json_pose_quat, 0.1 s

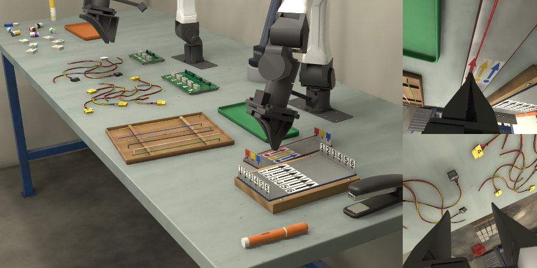R 353 -320 941, 32 19 -93, 19 95 26, 75. L 327 449 840, 37 0 -93, 1 100 1, 1. Camera 1158 1429 1406, -50 -78 -38, -83 55 -3
{"right": {"position": [0.353, -0.320, 0.941], "rotation": [0.150, 0.117, 0.975, 0.113], "gripper": 0.075}, "left": {"position": [0.327, 0.449, 0.840], "rotation": [0.189, 0.005, 0.982, 0.002], "gripper": 0.001}}

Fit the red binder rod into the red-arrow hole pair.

{"right": {"position": [0.353, -0.321, 0.941]}, "left": {"position": [0.324, 0.449, 0.840], "gripper": 0.000}}
